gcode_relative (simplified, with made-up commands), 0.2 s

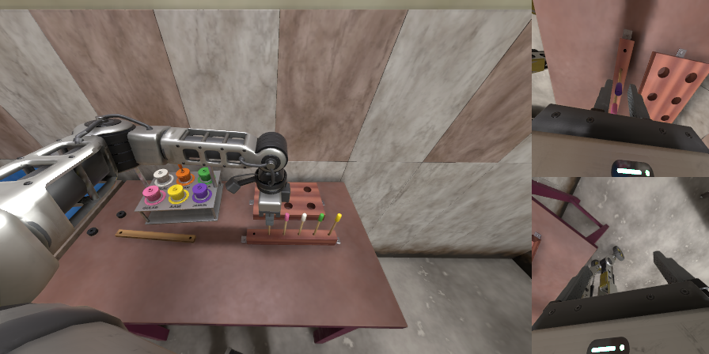R 270 -400 1053, 0 0 -100, -34 -94 0, 110. L 394 92 939, 0 0 -100, 97 23 0, 28. Base. Camera 120 23 1344, 70 21 -68, 28 -96 0

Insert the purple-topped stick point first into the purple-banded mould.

T2 G91 G1 X0.0 Y0.0 Z0.0 A0.0 B0.0 C0.0 S0.0
